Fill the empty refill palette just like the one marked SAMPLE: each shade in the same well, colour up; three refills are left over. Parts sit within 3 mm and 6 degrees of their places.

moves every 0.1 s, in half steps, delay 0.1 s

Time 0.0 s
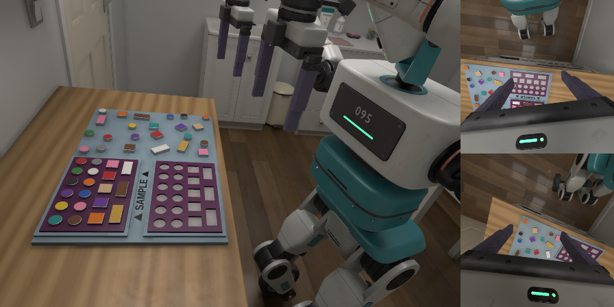C535 R512583478500600500536500407128e564536528 L532569386500600500536500407128e584516333

hold
B504500506
B513500521
B524501539
R495502495 B533502552
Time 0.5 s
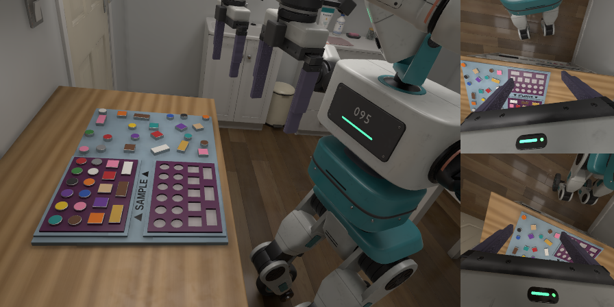C535 R507583473500600500540500408128e559536526 L531569381500600500540500408128e584516332

L497502495 B536502556
B532501550
B523501537
B511500518
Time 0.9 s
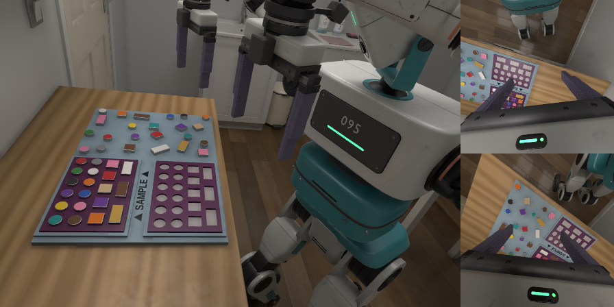C535 R485583447500600501554500416128e529535508 L523569360500600500554500416128e585516320

hold
L502498506
R502500504
hold
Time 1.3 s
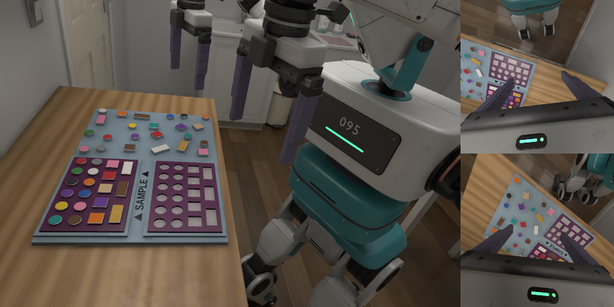C535 R484583445500600500555500417128e524535504 L523569359500600500555500417128e585516318

hold
R500500500
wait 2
L523504477
L546510454
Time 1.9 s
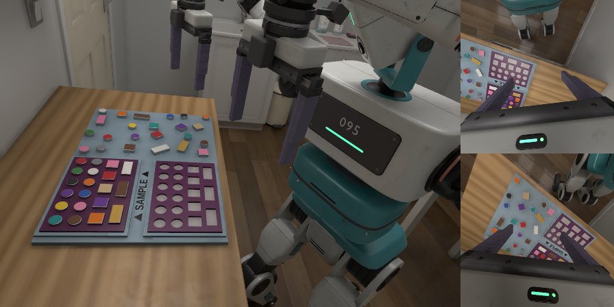C535 R483583444500600500555500417128e524536504 L523569358500600500555500417128e585516318

L565512437e563500433
L573514428e575504432
L577514426e579512432
L577514426e577520436
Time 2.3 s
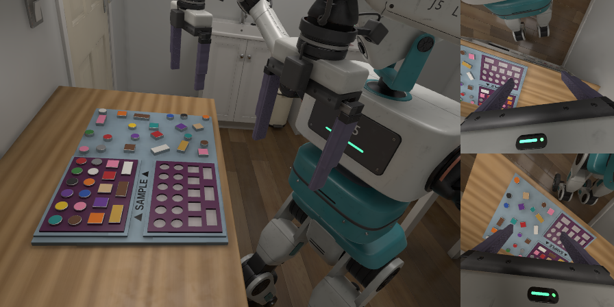C535 R483583444500600500555500417128e524536504 L535572346499600500555500417128e598516305

L576514424e579524440
L576514424e579530444
L576514424e582536450
L575514426e580542458
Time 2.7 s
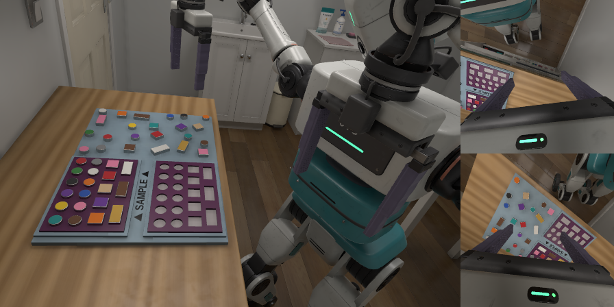C535 R483583444500600500555500417128e524536504 L552575330499600500555501417128e616522291

L561512439e565538469
L546508454
L529504471
L515502485
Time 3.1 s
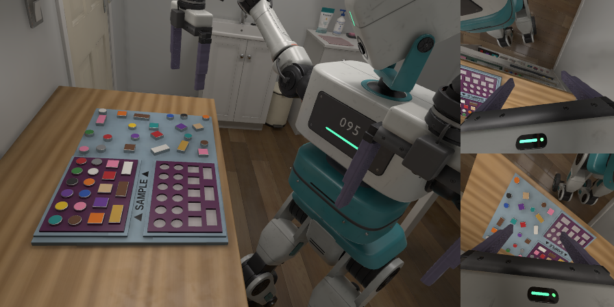C535 R484583444500600500555500417128e524536504 L566578316499600501555501417128e631530283

L506502494
hold
hold
hold
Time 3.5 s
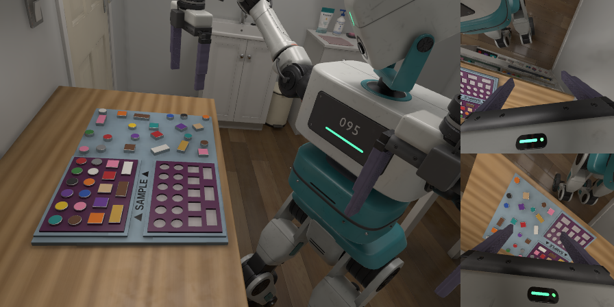C535 R483583444500600500555500417128e524536504 L568578314500600500555500417128e633532283

hold
R500500502500502500500
R498502506498504500500
R498504510496506500500
R499504514496510498500e507510512
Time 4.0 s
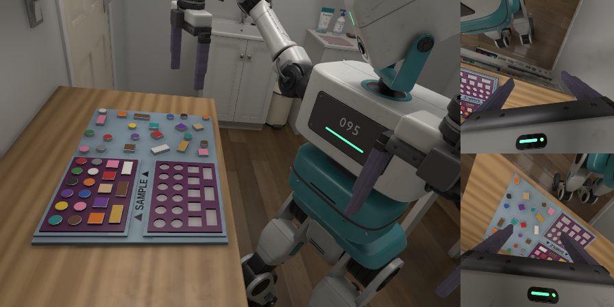C535 R483583445500600499554499416128e524537505 L568578314500600500555500417128e633532283

R497504516496512498500e511508512
R497506518494514498500e509516514
R497510520494516498500e507526518
R495514520494516496500e507528520
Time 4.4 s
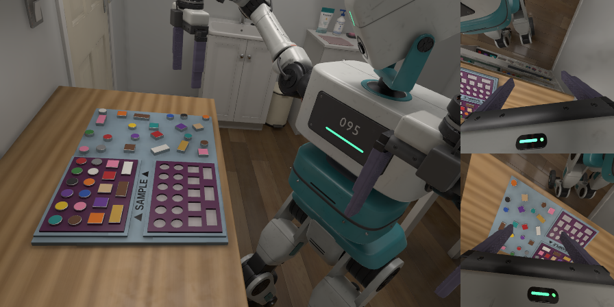C535 R483584449501600495545495411128e526540508 L568578314500600500555500417128e633532283

R497516520492518496500e507532520
R497518518492518494500e507536520
R497522516490518494500
R497524512490518492500
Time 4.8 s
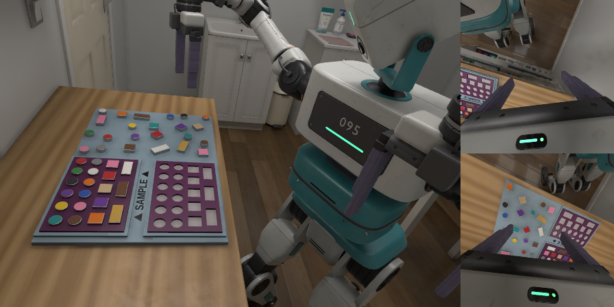C535 R482588453503599488533487406128e527547512 L568578314500600500555500417128e633532283

R496526506492518492500e497540512
R498528500492516492500e490546508
R498528494492514490500e484550505
R496528490494514490500e482544501
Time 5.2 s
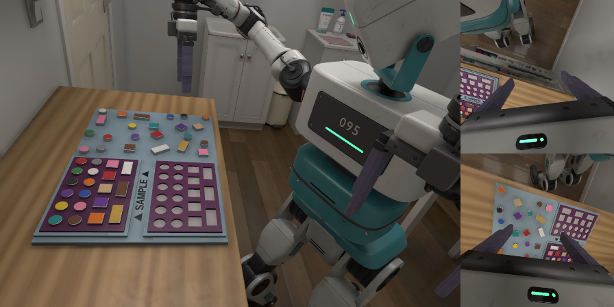C535 R481594454507598479519478404128e527557515 L568578314500600500555500417128e633532283

R495528482494512490500e476544495
R497526476496510490500e474544493
R495522472498508492500e467538488
R494518468500506494500e467530486
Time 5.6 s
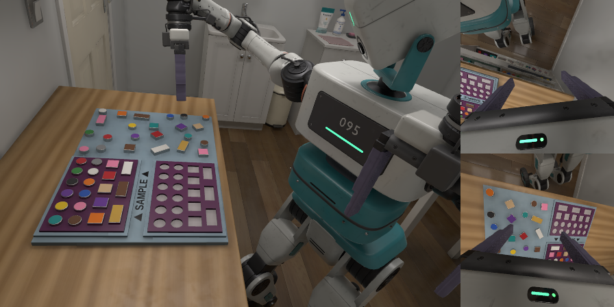C535 R480600450512596474509473404128e522567515 L568578314500600500555500417128e633532283

R494516466500504494500e467522482
R496512464502504494500e465516478
R494508466506504498500e465512474
R492504466508502500500e467502474 Le500500500
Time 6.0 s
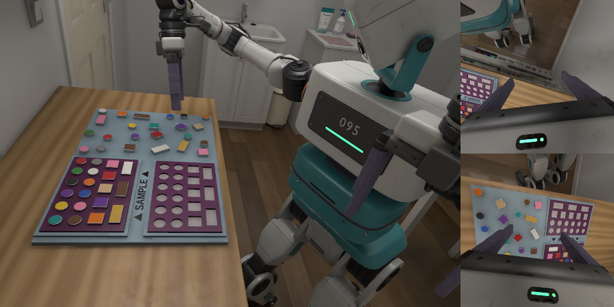C535 R479603442515595475504474404128e514572510 L567578314500600500555500417128e633532283

R492500468508502500500e471496473
R490494466510502504500e466488468
R491492470512504505500e471484469
R493492478512504505500e479482477
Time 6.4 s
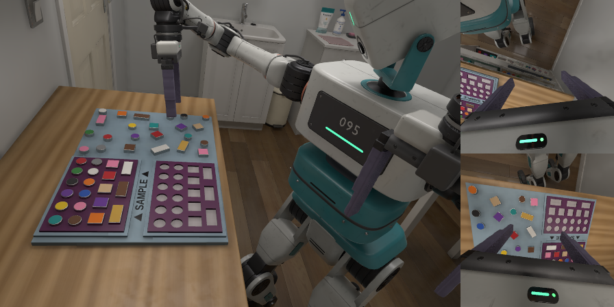C535 R477603436514597481503481402128e507571504 L567578314500600500555500417128e632531283

R491490484510504506500e483476479
R491488486510504506500e485476481
R491486488510506508500e485476479
R492486492510506508500e491472484
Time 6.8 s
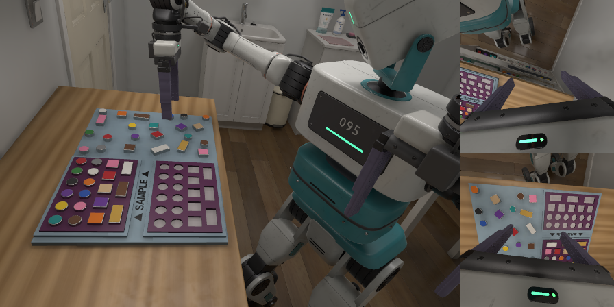C535 R476600432509599489500489401128e503567499 L568578314500600500555500417128e632532283

R492488496510504508500e493474486
R492488498508504508500e493480486
R492488498508504508500e496482490
R494490498506504506500e498482492
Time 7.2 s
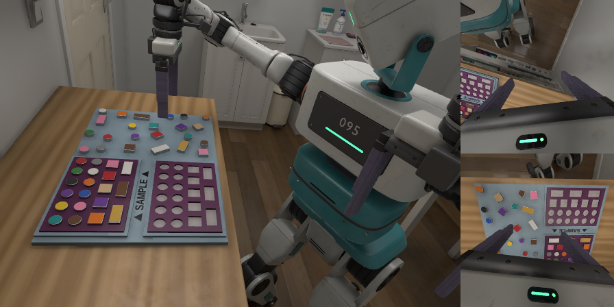C535 R474597431503600497497497400128e501562496 L568578314500600500555500417128e632532283

R496492500504504504500e498486492
R496494500502504502500e500494498
R498498500502502502500e500496498
hold
